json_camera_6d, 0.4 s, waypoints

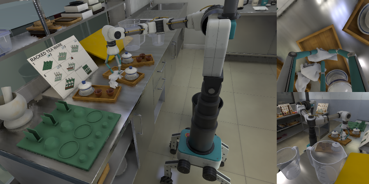R -160 -151 1244, 9 80 59, 99 -10 -1, 46, tips 0 -29 200, 26 15 200, -25 15 200. Base. Camera 1475, -9 -80 -59
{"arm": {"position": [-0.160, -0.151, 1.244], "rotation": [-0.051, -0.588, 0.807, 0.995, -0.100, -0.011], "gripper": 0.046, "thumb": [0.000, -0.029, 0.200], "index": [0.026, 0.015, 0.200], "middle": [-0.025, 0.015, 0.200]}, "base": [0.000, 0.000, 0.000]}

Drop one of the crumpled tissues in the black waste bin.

{"arm": {"position": [-0.159, -0.149, 1.246], "rotation": [-0.050, -0.589, 0.807, 0.995, -0.100, -0.011], "gripper": 0.009, "thumb": [0.000, -0.008, 0.200], "index": [0.008, 0.005, 0.200], "middle": [-0.008, 0.005, 0.200]}, "base": [0.000, 0.001, 0.000]}
